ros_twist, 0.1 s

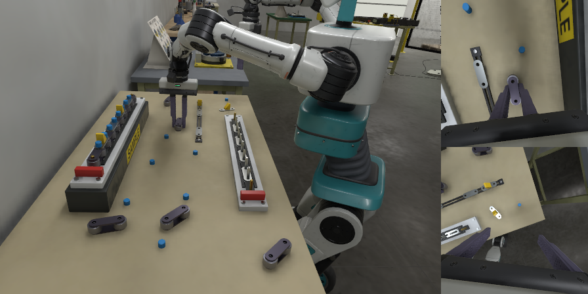R 449 -269 187, 0 0 -100, 0 -100 0, 128. L 555 91 14, 0 0 -100, 90 44 0, 24. Base. Camera -28 985 479, 37 -81 -46, -90 -44 5

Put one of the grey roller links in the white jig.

right_twist: {linear: {x: 0.000, y: 0.000, z: 0.000}, angular: {x: 0.00, y: 0.00, z: 0.00}}
right_gripper: {position: 0.128}
left_twist: {linear: {x: 0.000, y: 0.000, z: 0.000}, angular: {x: 0.00, y: 0.00, z: 0.00}}
left_gripper: {position: 0.010}
cmd_vel: {linear: {x: 0.000, y: 0.000}, angular: {z: 0.00}}
